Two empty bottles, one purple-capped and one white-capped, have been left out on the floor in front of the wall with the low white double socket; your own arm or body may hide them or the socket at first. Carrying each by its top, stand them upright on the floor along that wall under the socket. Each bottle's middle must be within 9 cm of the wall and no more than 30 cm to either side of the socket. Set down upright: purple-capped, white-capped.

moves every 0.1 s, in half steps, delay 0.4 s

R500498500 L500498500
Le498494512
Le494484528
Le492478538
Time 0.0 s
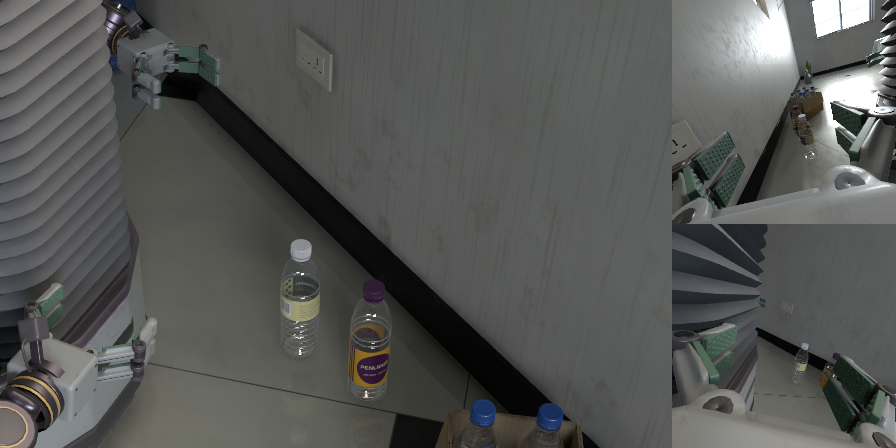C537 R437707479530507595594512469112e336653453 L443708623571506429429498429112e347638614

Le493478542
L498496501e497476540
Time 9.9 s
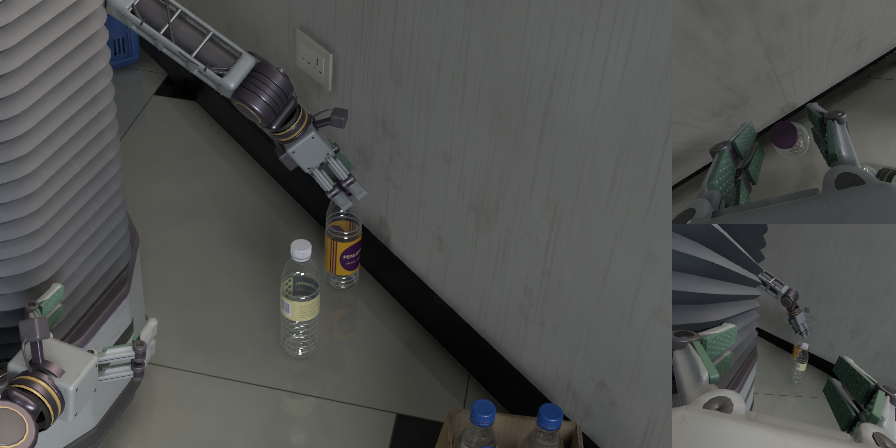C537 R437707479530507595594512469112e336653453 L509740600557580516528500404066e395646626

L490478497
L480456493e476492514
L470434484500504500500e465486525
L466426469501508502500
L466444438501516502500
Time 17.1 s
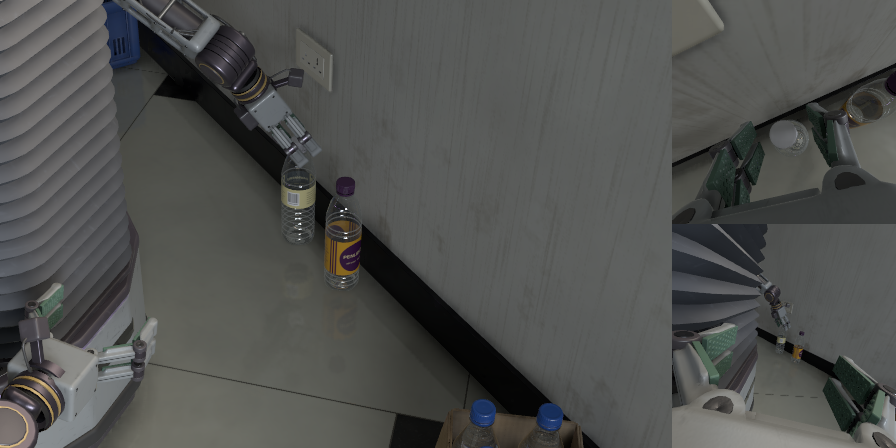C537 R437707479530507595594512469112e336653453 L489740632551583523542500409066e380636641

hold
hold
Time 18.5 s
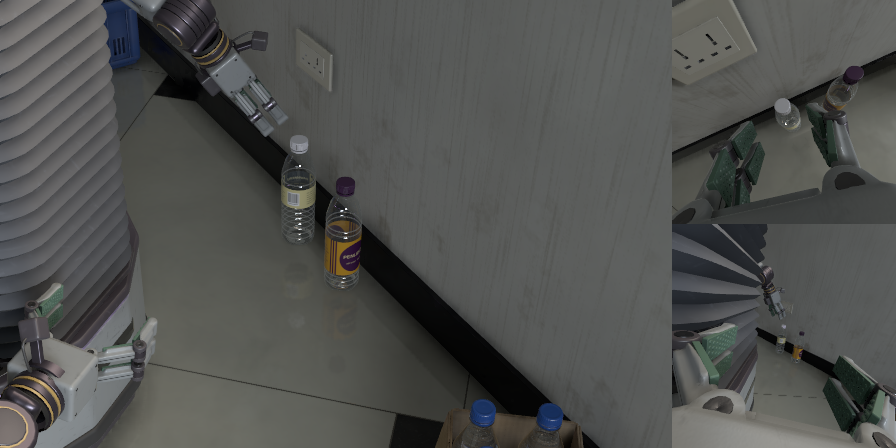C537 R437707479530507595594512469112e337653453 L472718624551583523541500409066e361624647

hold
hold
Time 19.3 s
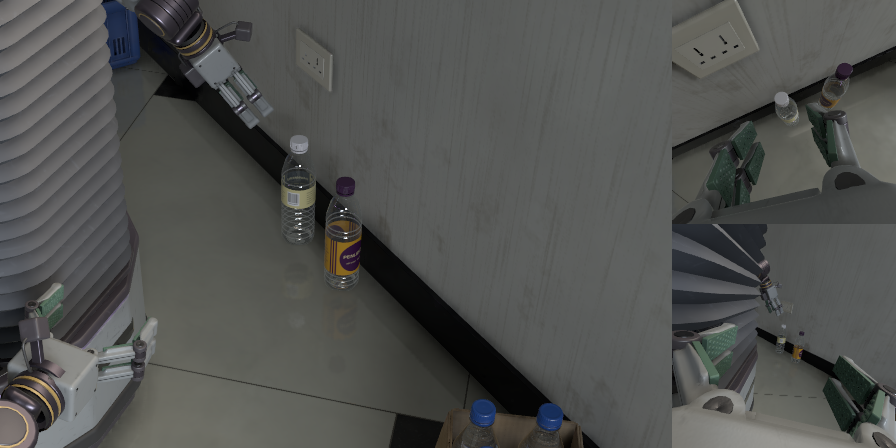C537 R437707479530507595594512469112e337653453 L469715622551583523542500409066e358622646

hold
hold
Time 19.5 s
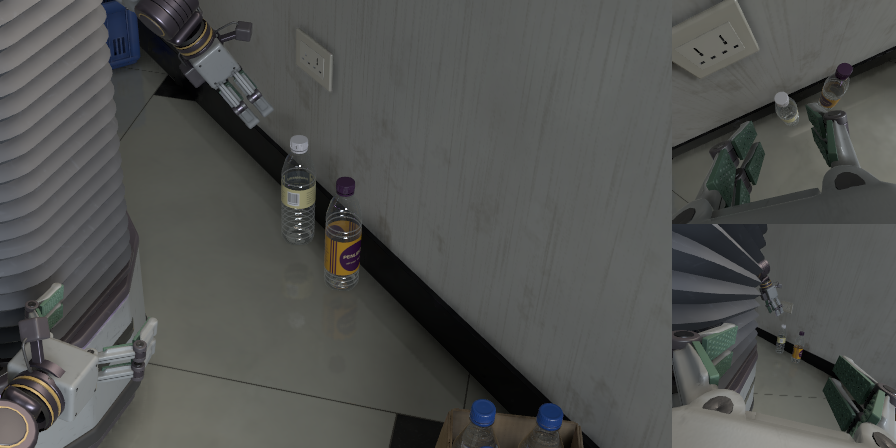C537 R437707479530507595594512469112e337653453 L469715622551583523542500409066e358622646

done
